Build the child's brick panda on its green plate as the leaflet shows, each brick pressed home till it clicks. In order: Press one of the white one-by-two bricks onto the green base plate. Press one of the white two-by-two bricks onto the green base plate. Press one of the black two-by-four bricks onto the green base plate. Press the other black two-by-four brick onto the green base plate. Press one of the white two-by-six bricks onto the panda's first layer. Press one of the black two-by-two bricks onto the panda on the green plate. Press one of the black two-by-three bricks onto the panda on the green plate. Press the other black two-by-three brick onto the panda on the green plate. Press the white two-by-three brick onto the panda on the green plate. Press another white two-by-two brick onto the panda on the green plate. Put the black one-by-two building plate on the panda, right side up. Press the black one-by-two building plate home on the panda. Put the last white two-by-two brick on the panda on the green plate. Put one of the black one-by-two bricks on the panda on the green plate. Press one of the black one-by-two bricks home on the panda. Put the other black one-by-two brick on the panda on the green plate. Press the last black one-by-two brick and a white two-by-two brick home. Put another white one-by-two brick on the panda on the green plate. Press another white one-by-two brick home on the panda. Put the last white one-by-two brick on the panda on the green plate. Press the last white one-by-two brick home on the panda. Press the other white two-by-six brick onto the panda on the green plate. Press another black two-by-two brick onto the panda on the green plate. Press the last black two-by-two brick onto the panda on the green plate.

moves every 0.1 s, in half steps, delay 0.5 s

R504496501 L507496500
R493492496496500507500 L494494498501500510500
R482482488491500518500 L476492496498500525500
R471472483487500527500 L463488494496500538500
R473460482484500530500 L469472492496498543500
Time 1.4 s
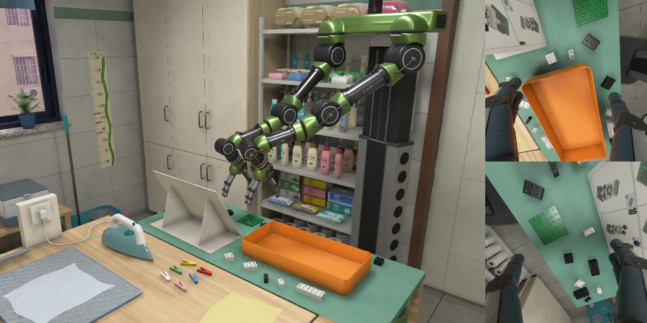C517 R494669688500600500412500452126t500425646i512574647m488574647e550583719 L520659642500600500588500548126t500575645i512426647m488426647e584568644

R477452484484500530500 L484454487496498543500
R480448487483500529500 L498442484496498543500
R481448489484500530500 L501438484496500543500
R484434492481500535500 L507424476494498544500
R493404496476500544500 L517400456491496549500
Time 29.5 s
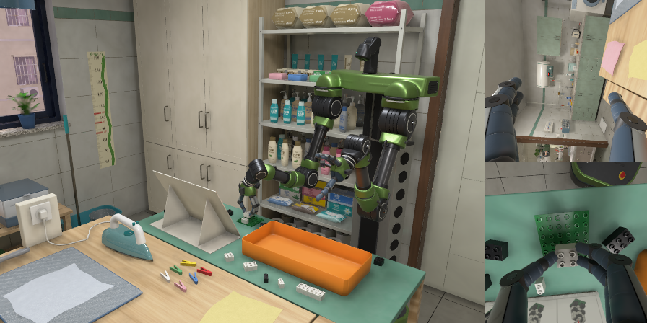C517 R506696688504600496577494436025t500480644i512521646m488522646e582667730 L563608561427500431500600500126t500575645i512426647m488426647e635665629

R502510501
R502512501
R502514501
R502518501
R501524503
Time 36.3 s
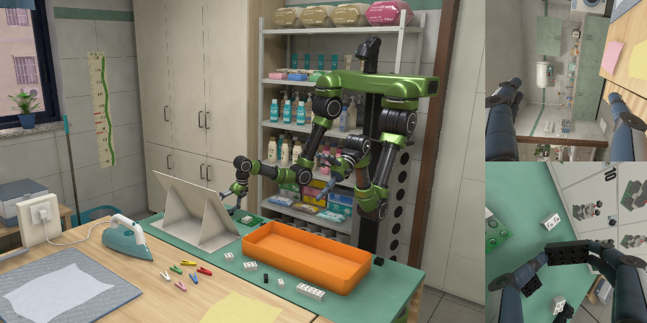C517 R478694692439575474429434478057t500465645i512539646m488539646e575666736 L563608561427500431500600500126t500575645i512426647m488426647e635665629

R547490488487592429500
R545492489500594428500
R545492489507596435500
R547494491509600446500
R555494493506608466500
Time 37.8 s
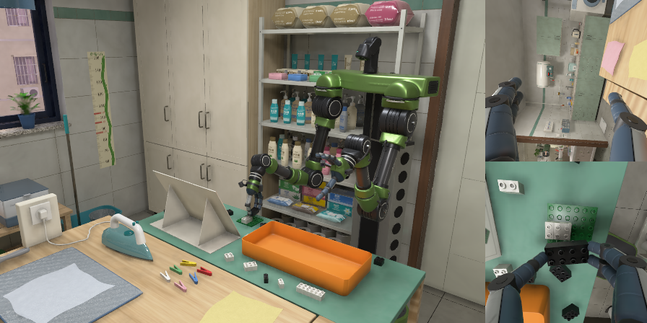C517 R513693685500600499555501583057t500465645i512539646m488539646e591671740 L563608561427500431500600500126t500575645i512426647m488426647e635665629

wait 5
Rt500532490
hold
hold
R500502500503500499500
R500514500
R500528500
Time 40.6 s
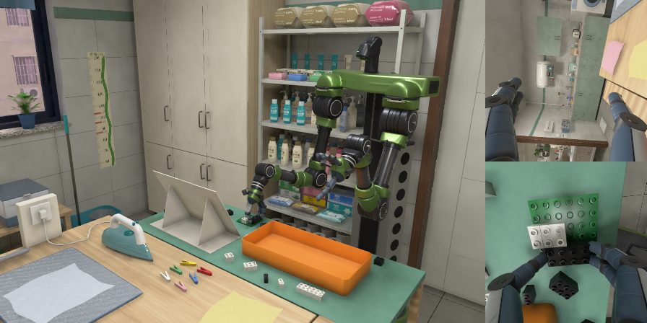C517 R514703685499600501565500576057t500466644i512540646m488540646e595672742 L564608561427500431499600500126t500575645i512426647m488426647e635665629

R503506502
hold
hold
R503502502t500519496i500483498m500483498
R503498502t500502500i500498500m500498500
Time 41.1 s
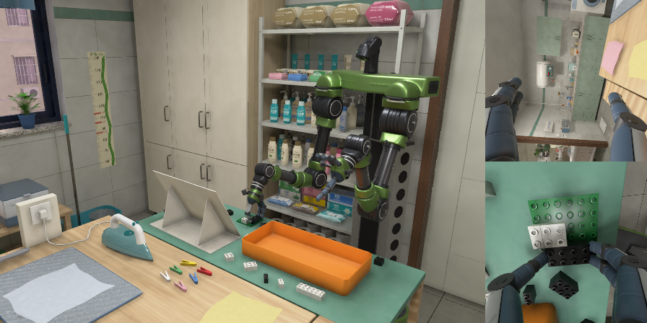C517 R514703685500600501565500576057t500466644i512540646m488540646e595672742 L563608561427500431500600500126t500575645i512426647m488426647e635666629

Rt500499500i500501500m500501500
Rt500498500i500503500m500503500
R502498501t500497500i500503500m500503500
R502494501t500491500i500507500m500507500
R501472503t500480500i500514500m500514500
R494450508t500478501i500518500m500518500
R467440535i500512500m500512500
R435446565500498500500
R406464594500496500500
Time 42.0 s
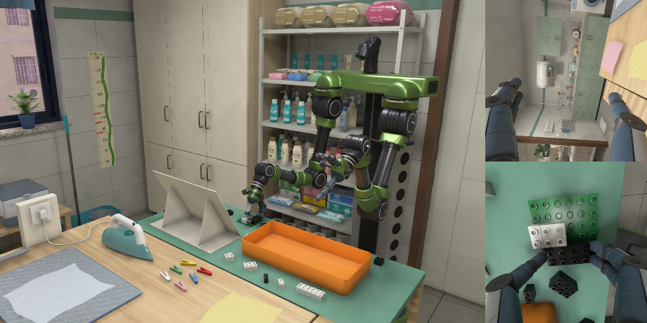C517 R514703685500600500565500576064t500462644i512543646m488543646e595672742 L563608561427500431500600500126t500575645i512426647m488426647e635665629

R392482608
R386494614500496500500
R386498614
R386498614500496500500
R385498615
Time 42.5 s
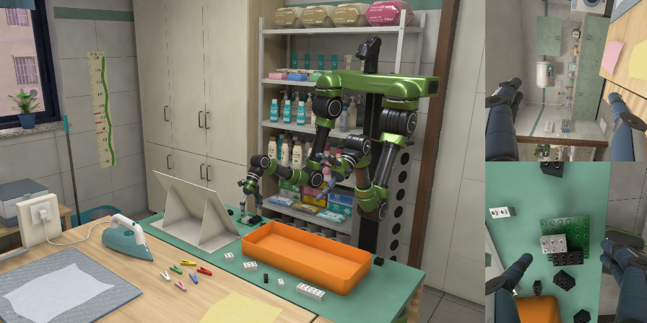C517 R507693692500600500564500576104t500439645i512560647m488560646e591671741 L563608561427500431500600500126t500575645i512426647m488426647e635665629

R385498615502496501500
R387498615
R388500613501496503500
R395506608
R418524583
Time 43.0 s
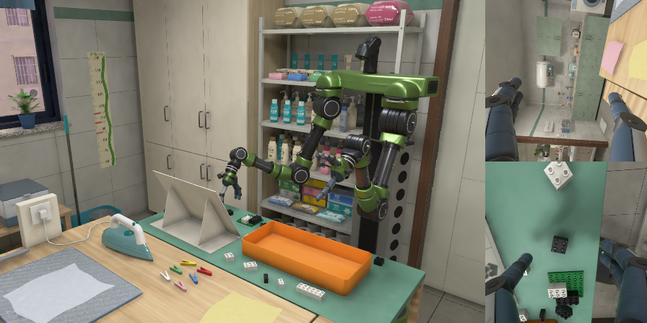C517 R481692716501600500562500578104t500439645i512560646m488560646e574666744 L563608561427500431500600500126t500575645i512426647m488426647e635665629

R447538554
R476534525
hold
hold
hold
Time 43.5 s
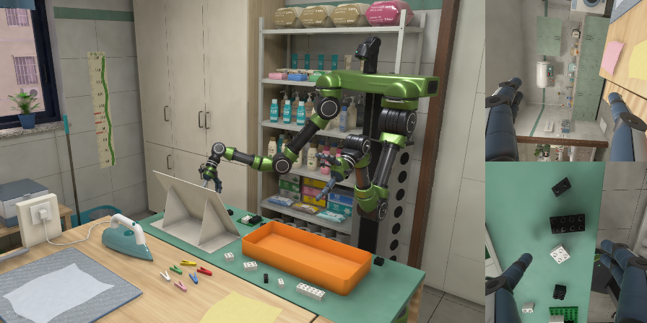C517 R455693741501600500560500580104t500439645i512560646m488560646e552655752 L563608561427500431500600500126t500575645i512426647m488426647e635665629

hold
hold
hold
hold
R504496498
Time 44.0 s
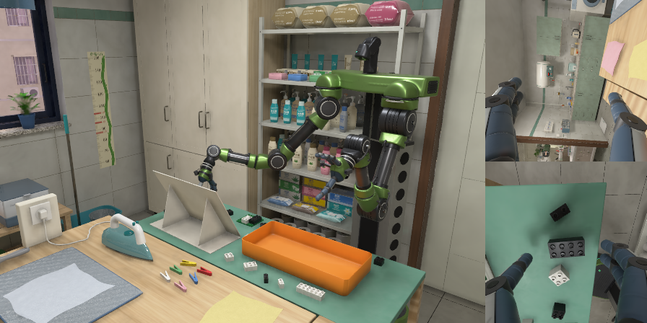C517 R450698746500600500560500580104t500439645i512560646m488560646e547650755 L563608561427500431500600500126t500575645i512426647m488426647e635665629

hold
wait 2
R504514501500498500500t500505500i500495500m500495500
R504528501t500513500i500488500m500487500
R504532501t500513500i500488500
R503526502t500513500i500488500m500487500
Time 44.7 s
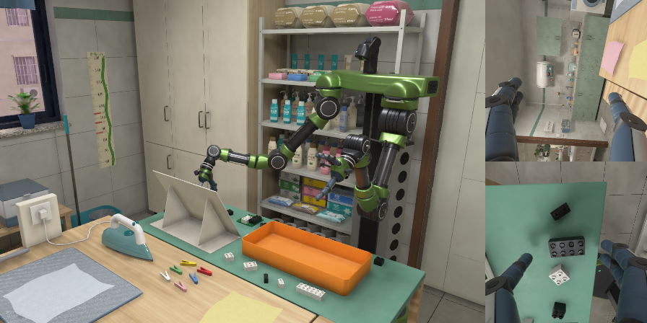C517 R450698746500600500560500580104t500439645i512560646m488560646e547650755 L563608561427500431500600500126t500575645i512426647m488426647e635665629

R502516501500500500500t500512500i500488500m500488500
Rt500513500i500488500m500488500
R503500499t500511500i500488500m500489500
Rt500508499i500494500m500494500
Rt500520496i500485498m500485498
Rt500533490i500476495m500475495
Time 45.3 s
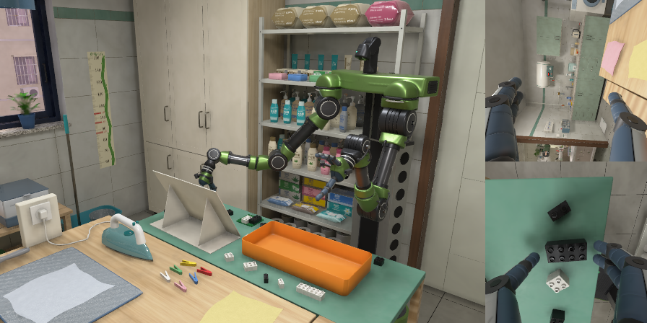C517 R451703746500600500559500580079t500452645i512548646m488547646e548651755 L563608561427500431500600500126t500575645i512426647m488426647e635665629

Rt500534488i500473493m500473493
R503494499t500535488i500471492m500470492
R503472499t500533489i500470493
R503446499
R502422501i500471493
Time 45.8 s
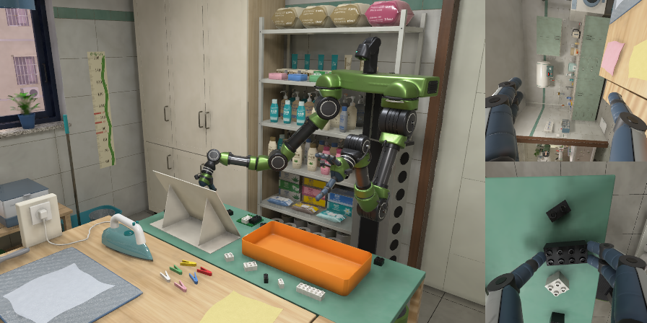C517 R451704746500600500559500580059t500462645i512538647m488538647e548651755 L563608561427500431500600500126t500575645i512426647m488426647e635665629

R502416501
R502438501
hold
hold
hold
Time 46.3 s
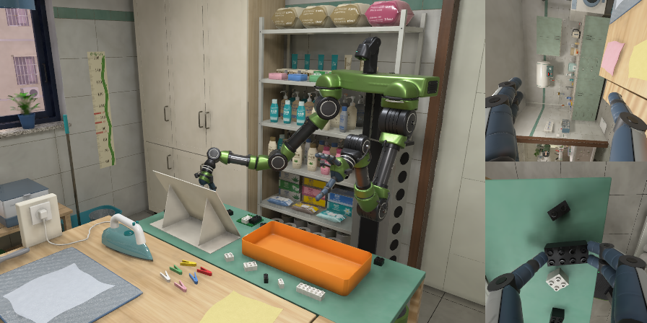C517 R451700746500600500559500580057t500464644i512538647m488538647e548651755 L563608561427500431500600500126t500575645i512426647m488426647e635665629

hold
B499504501
B497515503
B494531506
Rt500532490m500471493 B491544509
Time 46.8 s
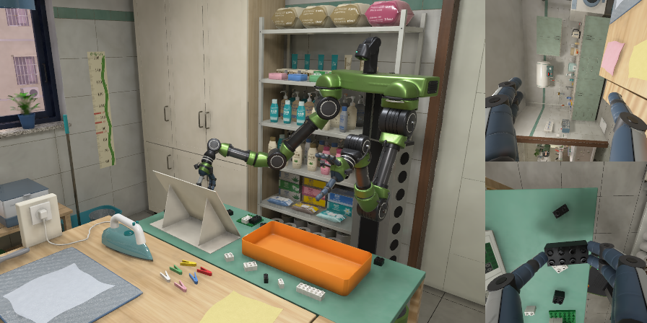C517 R451689746500600500559500580057t500464644i512538647m488538647e546649755 L563608561427500431500600500126t500575645i512426647m488426647e635665629

B490551510
B490551511
B491545509
B493534507
B496519504
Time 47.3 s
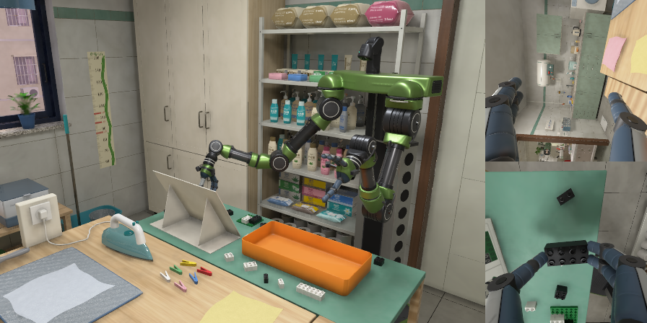C517 R456690737501600499558500581057t500464644i512538647m488538647e550650749 L570608555428500430500600500126t500575645i512426647m488426647e640666623

hold
hold
hold
hold
R506494494500500500500
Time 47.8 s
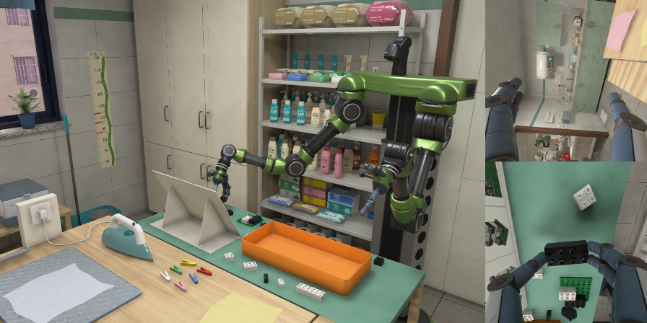C517 R472688710500600501556500583057t500464644i512538647m488538647e565649726 L593608531430500428499600501126t500575645i512426647m488426647e659665603

hold
hold
hold
hold
R528500487500502500500
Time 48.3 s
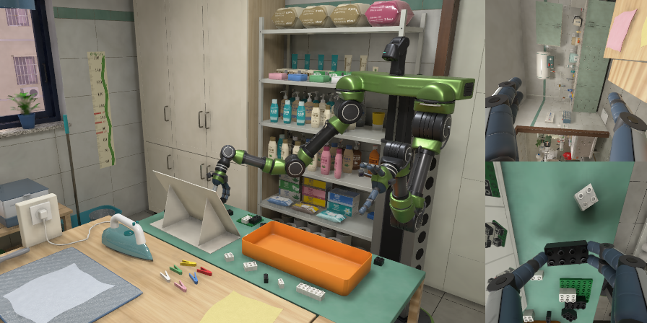C517 R471689711500600500556500583057t500464644i512538647m488538647e566649725 L592608533431500428500600500126t500575645i512426647m488426647e661665603

R557500473500506500500
R592502456502510501500
R612504445502512501500
R621510441500512500500
R613516446500510500500
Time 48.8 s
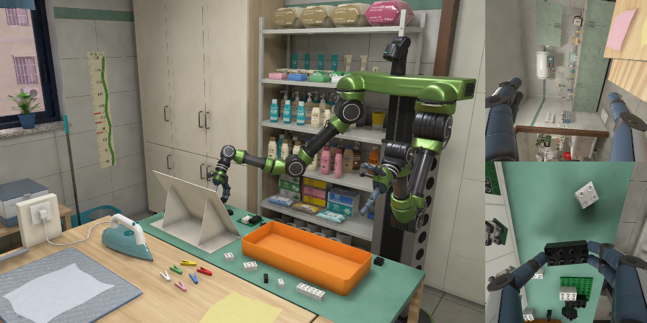C517 R471689711500600500556500583057t500464644i512538647m488538647e566649724 L592608532431500428500600500126t500575645i512426647m488426647e661665602

R584526460500508500500
R551532474
R525524488
R509512497
hold
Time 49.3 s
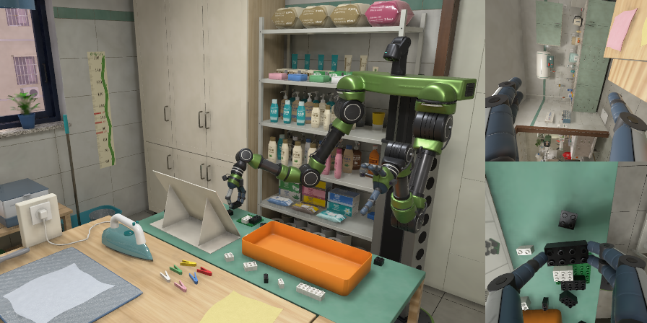C517 R493691700499600500562500579057t500464644i512538647m488538647e583661721 L592608532431500428500600500126t500575645i512426647m488426647e661665602

hold
hold
hold
hold
hold
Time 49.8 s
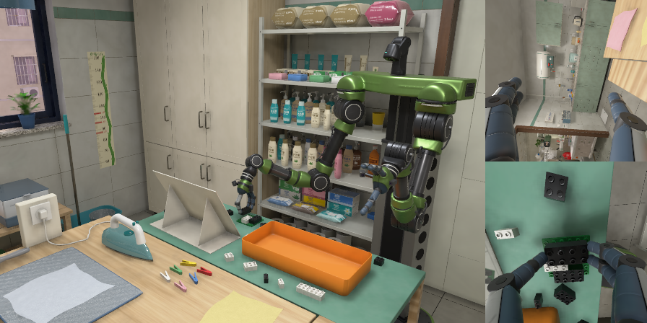C517 R502696696499600501564500577057t500464644i512538647m488538647e595667719 L592608532431500428500600500126t500575645i512426647m488426647e661665602

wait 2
R501500498501502498500
R501502496502502497500
R501516496
R501530498
R503530499
R503520499
R503512499
R503510499
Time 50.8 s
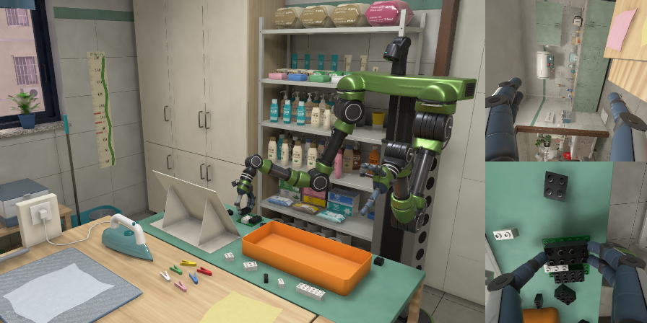C517 R502696696501600501564498576057t500464644i512538647m488538647e594666719 L592608532431500428500600500126t500575645i512426647m488426647e661665602

R503512499
R503514499
R503520499
R502526501
R502532501t500531491
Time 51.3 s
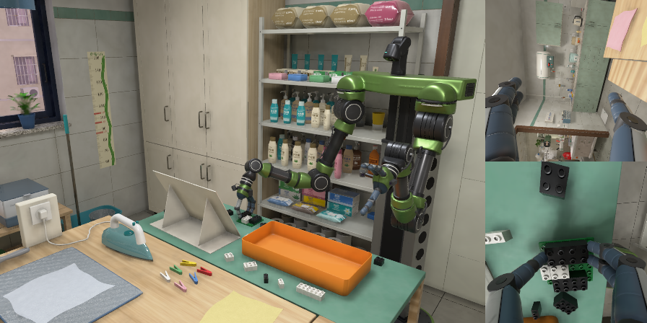C517 R502702695501600502565498576057t500464644i512538647m488538647e596667719 L592608532431500428500600500126t500575645i512426647m488426647e661665602

R502536501t500532490i500472494m500472494
hold
hold
R503524502
R503516502t500532490i500471494m500470494
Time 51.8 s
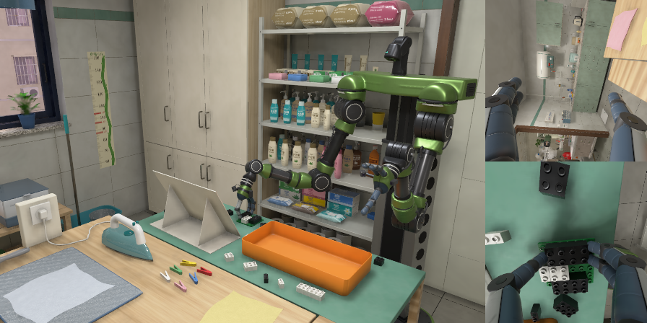C517 R502703695500600502565499576057t500465644i512539646m488538646e596667719 L593608532431500428499600500126t500575645i512426647m488426647e661665603

R503512502
R503508502
hold
R503508502
hold
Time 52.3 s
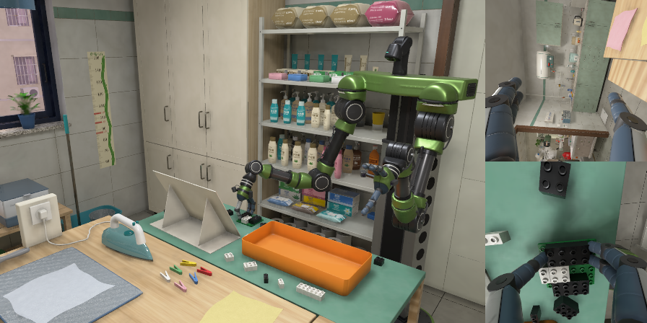C517 R502703695500600502565498576057t500465644i512539646m488539646e595667719 L593608532431500428500600500126t500575645i512426647m488426647e661665603

hold
R503504502t500517496i500485498m500484498
R503500502t500501500i500500501m500500501
R503498502t500499500i500501500m500501500
Rt500498500i500503500m500503500
Rt500497500i500503500m500503500
R503494499t500490501i500508500m500508500
R503474499t500481501i500515500m500515500
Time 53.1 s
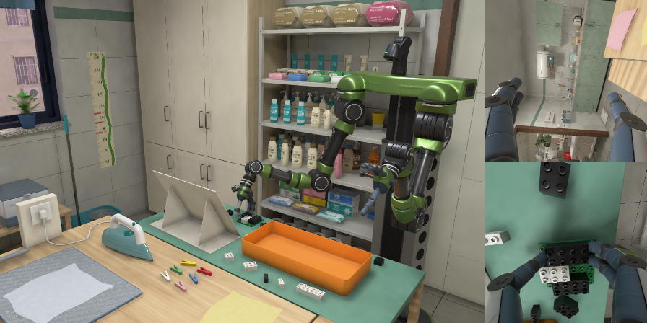C517 R502703695501600502565498576057t500465644i512539646m488539646e596667719 L592608532431500428500600500126t500575645i512426647m488426647e661665602

R508450496500498500500t500476501i500522500m500522500
R533430476500486500500t500473501i500524500m500525500
R564424451500472500500i500515500
R593434430500460500500t500488499i500510499m500510499
R609450416500452500500t500495499
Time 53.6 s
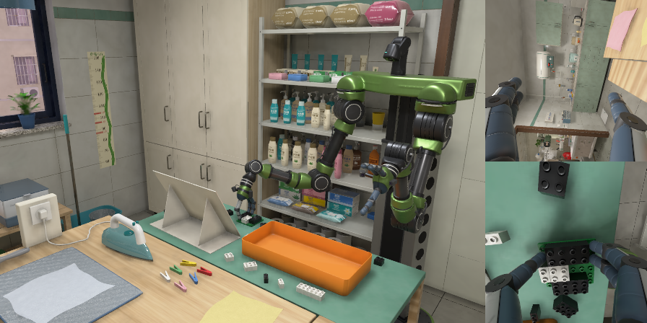C517 R502703695501600502565498576067t500460644i512544647m488544647e596667719 L592608532431500428500600500126t500575645i512426647m488426647e661665602

R619462409498448499500
R624470405499446497500
R625480403499444497500
R625490403498444496500
R625498403498444496500
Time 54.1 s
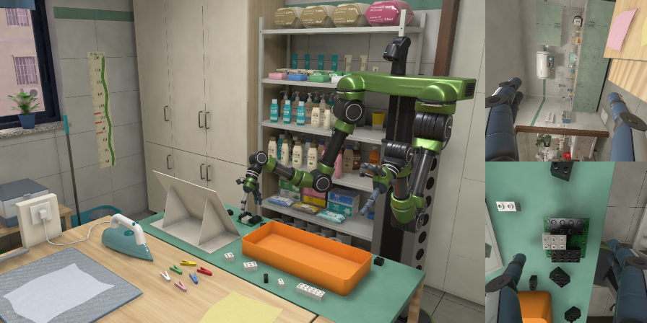C517 R511689688500600502553498585126t500427646i512571647m488573647e598668717 L592608532431500428500600500126t500575645i512426647m488426647e661665602

R626504401497446498500
R626508401498446499500
R626508401498446499500
R625508403498444499500
R625510403497444498500
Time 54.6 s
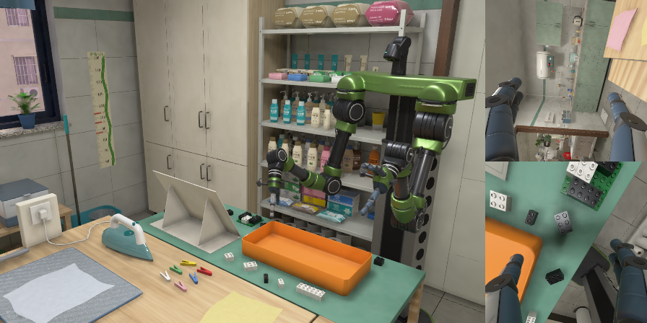C517 R538683667500600502515498599126t500425645i512573646m488574646e608670714 L592608532431500428500600500126t500575645i512426647m488426647e661665602

R625514403498446496500
R626516401499446497500
R626518401498446499500
R625522403498446499500
R623526406497446498500
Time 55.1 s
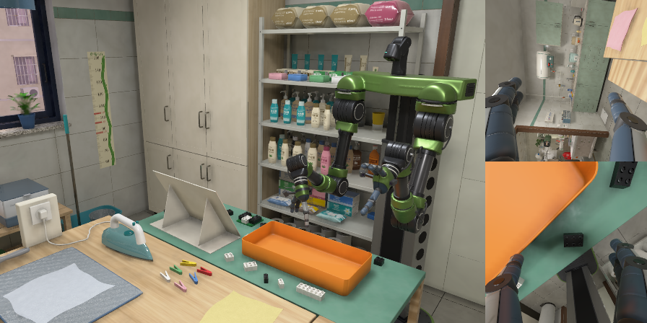C517 R565684645499600501473498596126t500425645i512573646m488574646e616671712 L592608532431500428500600500126t500575645i512426647m488426647e661665602

R614532412497450498500
R588544433498462499500
R558552457498476499500
R528540480498488499500
R512520493
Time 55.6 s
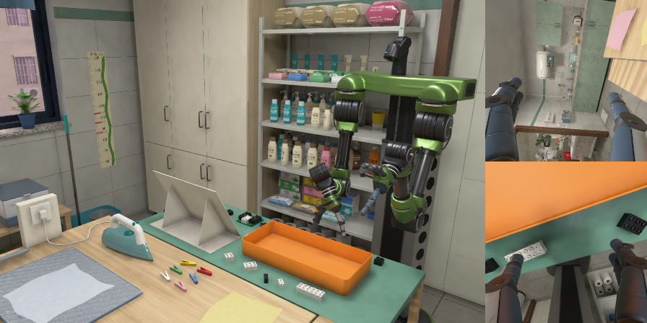C517 R593688624499600501436499577126t500425645i512573646m488574646e619671704 L592608532431500428500600500126t500575645i512426647m488426647e661665602

hold
hold
hold
hold
hold
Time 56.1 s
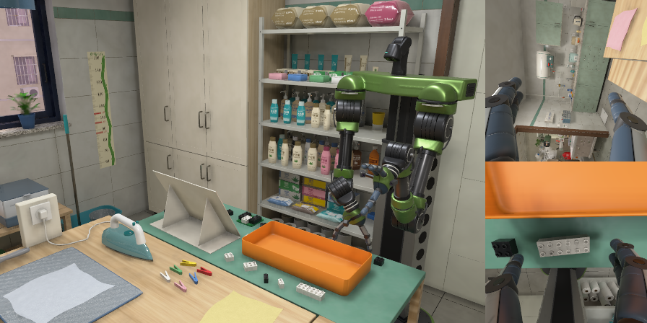C517 R610697610499600501418499558126t500425645i512573646m488574646e621669698 L593608532431500428500600500126t500575645i512426647m488426647e661665602

R499500504
hold
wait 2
R501514503t500505500i500495500m500495500
R501528503t500513500i500488500m500488500
R501534503i500488500m500488500
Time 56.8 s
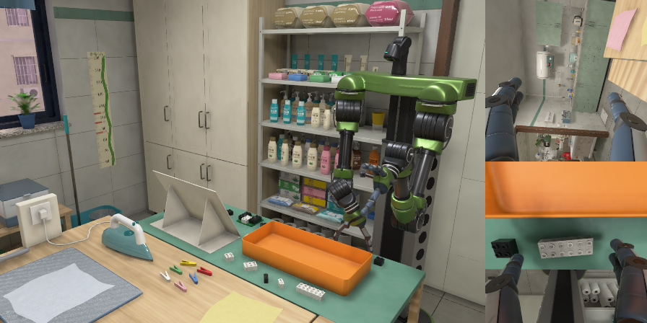C517 R610698610500600500418500557126t500425645i512573646m488574646e621669698 L592608532431500428500600500126t500575645i512426647m488426647e661665602

R501528503t500512500i500489500m500489500
R501516503t500512500i500489500m500489500
Rt500512500i500488500m500488500
Rt500504500i500497500m500498500
Rt500515501i500489501m500489501
Rt500529498i500479500m500479500
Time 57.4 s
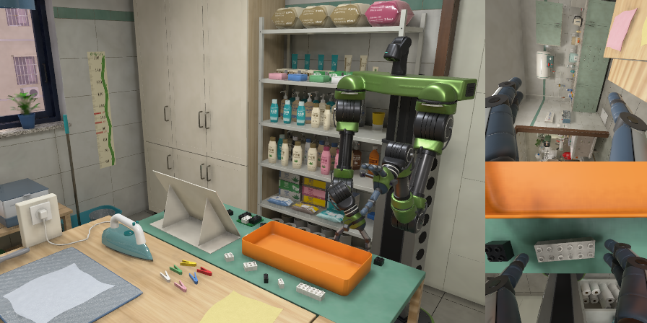C517 R610702610500600500418500557111t500435646i512563647m488563647e621670699 L592608532431500428500600500126t500575645i512426647m488426647e661665602

Rt500538495i500470498m500471498
Rm500471498
R502494501t500538494i500467497m500468497
R504466498498498499500t500536494i500468497
R507432490498496499500t500536495m500469498
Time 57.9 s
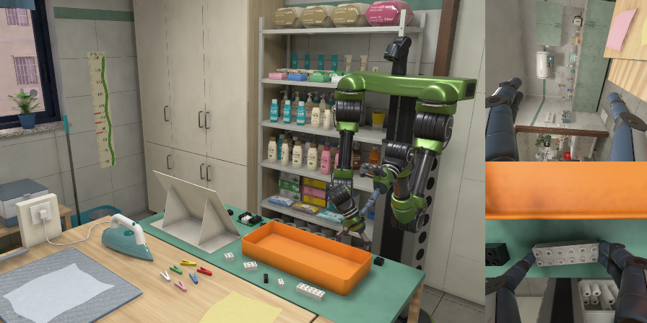C517 R610704610500600500418500557091t500446646i512554647m488554647e621670700 L592608532431500428500600500126t500575645i512426647m488426647e661665602

R515398467500490500500t500535495i500469498m500470498
R528386440500480500500t500534496i500471498m500471498
R543406404500470500500t500533496m500472498
R555442378502462501500t500532496i500472498
R563472362500456500500
R567488357499454502500m500473499
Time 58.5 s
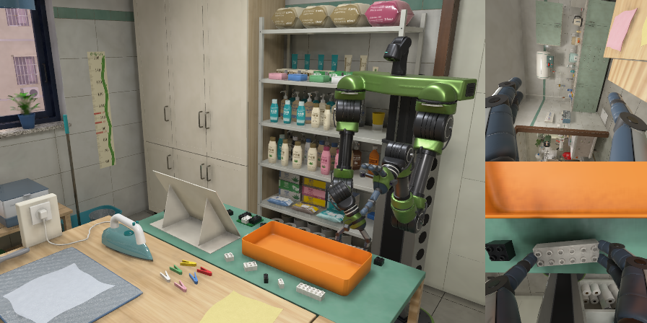C517 R611699609500600500417500556089t500448645i512554647m488554647e621669698 L592608532431500428500600500126t500575645i512426647m488426647e661665602

R563510366497456501500
R558532377497460501500t500531497i500474499m500474499
R543568411498472499500t500530497
R526602447497482498500m500475499
R511610481
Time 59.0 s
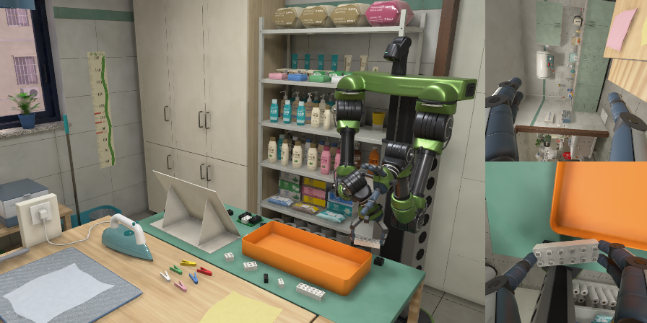C517 R620682587500600500407500536089t500447645i512554647m488554647e619658673 L592608532431500428500600500126t500575645i512426647m488426647e661665602

R502590497
R499556502497500501500
R499526504
hold
hold
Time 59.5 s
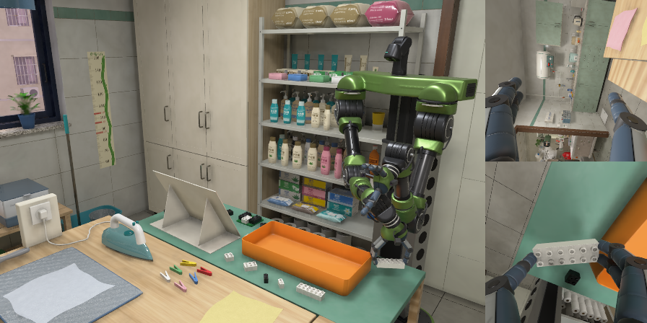C517 R632692563500600501400500510089t500447645i512554647m488554647e622638651 L593608531431500428500600500126t500575645i512426647m488426647e661665603

hold
Rt500520499i500483500m500483500
R501500503t500505500i500496500m500496500
Rt500499500i500501500m500501500
Rt500498500i500502500m500502500
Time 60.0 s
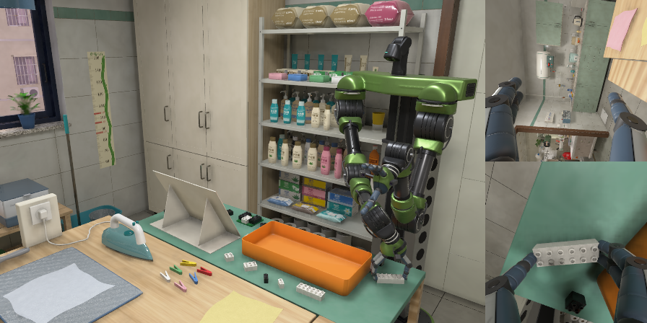C517 R632704562500600500400500509089t500447645i512554647m488554647e622637649 L592608532431500428500600500126t500575645i512426647m488426647e661665603

Rt500497500i500503500m500503500
Rt500494500i500505500m500505500
Rt500492500i500507500m500507500
Rt500494500i500504500m500504500
Rt500498500i500501500m500501500
hold
Rt500500501
hold
R501496503
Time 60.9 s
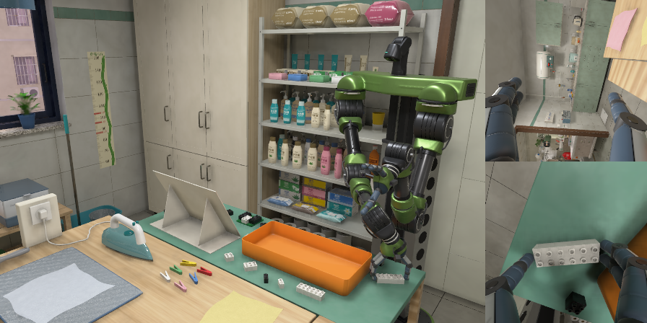C517 R632704562500600500400500509103t500440645i512560646m488560647e622637649 L592608532431500428500600500126t500575645i512426647m488426647e661665602

hold
R501488503
R502468501
R497440498497500501500
R483408496496500502500
R459394497491500506500
R417404495483500511500
R381426495476500515500
R358444497471500519500
